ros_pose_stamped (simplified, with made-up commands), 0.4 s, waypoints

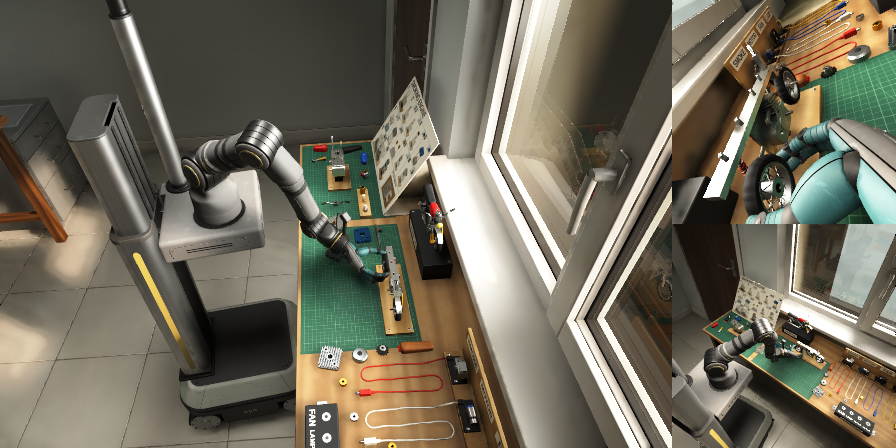R 484 -242 58, 95 -6 -29, -16 -93 -34, 50, tips 13 8 104, 19 71 105, 6 70 105. Base. Camera 249 -1055 998, 10 72 -68, 98 -18 -5
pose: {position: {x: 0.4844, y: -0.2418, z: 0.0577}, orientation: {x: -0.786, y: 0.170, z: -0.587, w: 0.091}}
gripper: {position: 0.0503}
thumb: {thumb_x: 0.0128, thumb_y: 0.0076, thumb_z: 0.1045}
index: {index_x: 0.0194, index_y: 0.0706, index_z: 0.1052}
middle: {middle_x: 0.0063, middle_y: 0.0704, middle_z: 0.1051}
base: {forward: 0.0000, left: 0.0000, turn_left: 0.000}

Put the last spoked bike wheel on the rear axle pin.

pose: {position: {x: 0.4935, y: -0.2431, z: 0.0582}, orientation: {x: -0.786, y: 0.169, z: -0.587, w: 0.091}}
gripper: {position: 0.0354}
thumb: {thumb_x: 0.0137, thumb_y: 0.0284, thumb_z: 0.1015}
index: {index_x: 0.0179, index_y: 0.0585, index_z: 0.1042}
middle: {middle_x: 0.0064, middle_y: 0.0597, middle_z: 0.1031}
